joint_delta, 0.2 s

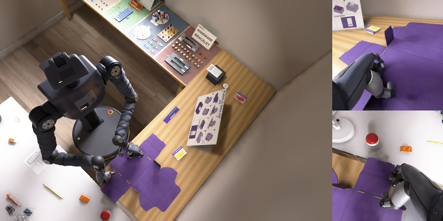R joints 12 26 -31 113 7 -99 137, 483 -197 90, 42 41 -81, 1 -90 -44, 22, tips 17 21 106, 16 73 108, 6 44 74, -10 40 66, -21 39 59. L joints 19 10 -63 87 -23 -81 126, 489 13 1, 37 -30 -88, -63 -78 0, 27, tips 17 -18 107, 16 -77 108, 6 -43 75, -10 -40 66, -22 -39 59. Torso joints 762. Base. Camera 702 -129 1683, -18 32 -93, 71 70 10

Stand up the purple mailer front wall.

R507538464460445512493502t500498500i500502500m500500500r500500501l500500500 L499492494477495507507509t496511498i499498501m500500500r500500500l500500500 T499
